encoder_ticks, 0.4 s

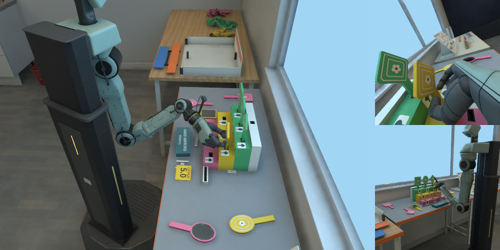R joints 58 -2 129 -45 -75 108, 230 -513 135, 37 -78 -50, -90 -43 2, 11, tips 22 35 128, 24 74 131, 8 54 76, -13 52 67. Torso joints 508. Base. Camera -670 -868 994, 66 41 -63, 52 -85 -1
2705,2028,3515,1537,1196,3276,11,22,35,128,24,74,131,8,54,76,-13,52,67,508,0,0,2048

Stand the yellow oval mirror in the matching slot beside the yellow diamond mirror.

2704,2017,3538,1538,1186,3268,21,22,29,129,23,84,130,8,54,86,-13,48,77,508,0,0,2048
